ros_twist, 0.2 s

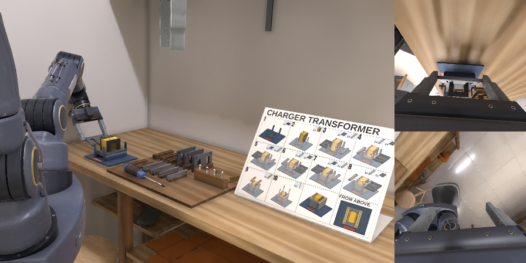R 346 -279 482, 0 0 -100, 0 -100 0, 110. L 169 705 71, 33 -47 -82, 82 57 1, 96. Base. Camera 260 -889 493, 20 95 -25, 98 -20 3

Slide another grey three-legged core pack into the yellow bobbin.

right_twist: {linear: {x: 0.000, y: 0.000, z: 0.000}, angular: {x: 0.00, y: 0.00, z: 0.00}}
right_gripper: {position: 0.110}
left_twist: {linear: {x: 0.029, y: -0.030, z: -0.018}, angular: {x: -0.01, y: 0.04, z: -0.09}}
left_gripper: {position: 0.086}
cmd_vel: {linear: {x: 0.000, y: 0.000}, angular: {z: 0.00}}
